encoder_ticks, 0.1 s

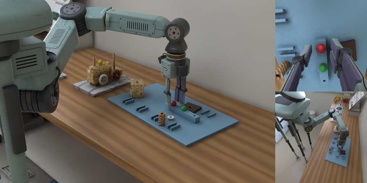R joints -46 111 87 107 69 87 -146, 689 -81 56, 0 0 -100, 100 -9 0, 38. Torso joints 618. Base. Camera -169 -967 632, 56 72 -41, 79 -62 1
1524,3310,3033,3264,2836,3040,388,38,618,0,0,2048

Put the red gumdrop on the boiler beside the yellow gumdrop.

1524,3306,3038,3267,2841,3035,387,38,618,0,0,2048
